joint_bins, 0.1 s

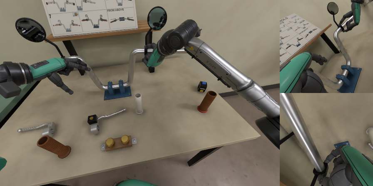R joints 79 15 -56 92 -128 69 17, 630 112 258, 68 73 -5, -2 -5 -100, 16, tips 18 27 124, 18 72 125, 6 45 63, -10 43 55, -22 42 51. L joints 80 125 -71 138 118 -18 -20, 422 348 222, 44 -16 -89, -83 30 -47, 96, tips 15 10 124, 24 -103 125, 7 -103 125, -10 -40 66, -22 -39 60. Torso joints 192. Base. Head 14 34. Camera 167 18 460, 68 21 -71, 24 -97 -5

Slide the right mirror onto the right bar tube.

128 128 128 128 128 128 128 3 128 128 128 128 128 128 128 128 128 128 128 128 128 128 128 127 128 129 128 127 128 129 255 128 128 128 128 128 128 128 128 128 128 128 128 128 128 128 128 128 128 128 128 128
